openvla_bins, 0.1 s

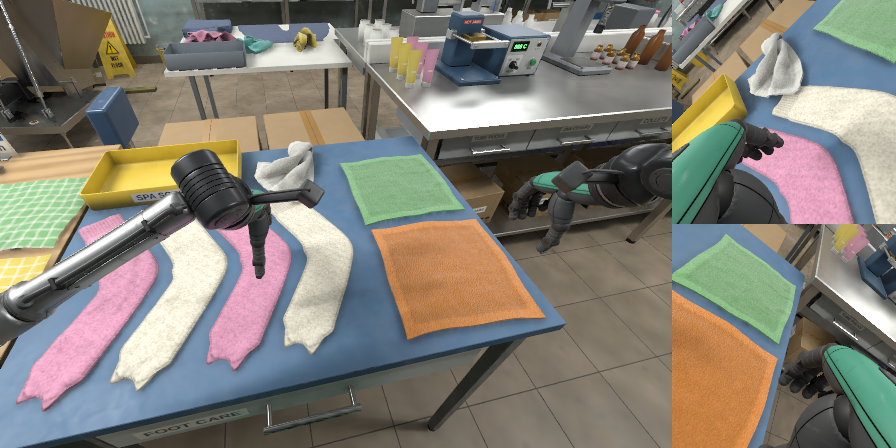R 326 8 512, -2 72 69, -10 -69 72, 62, tips 14 9 125, 21 85 126, 4 85 125, -12 86 122, -27 86 110. L -126 33 521, -2 72 69, 10 69 -72, 96, tips 15 12 123, 21 -106 124, 4 -106 125, -13 -107 122, -28 -104 102. Base. Head -6 36. Camera 1282, 2 -72 -69

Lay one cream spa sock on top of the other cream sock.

128 128 128 128 128 128 163 128 128 128 128 128 128 128 128 128 128 128 128 128 128 128 128 128 128 128 128 128 255 128 128 128 128 128 128 128 128 128 128 128 128 128 128 128 129 134 117 128 128
